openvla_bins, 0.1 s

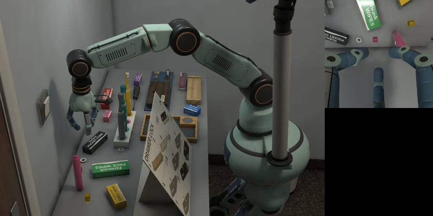R -269 67 1512, -1 83 56, -59 44 -67, 38, tips 0 -27 146, 23 13 147, -24 13 147. Base. Camera 1099, 0 -85 -53

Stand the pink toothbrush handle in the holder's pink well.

128 128 128 128 128 128 68 128 128 128 128 128 128 128 128 128 128 137 128
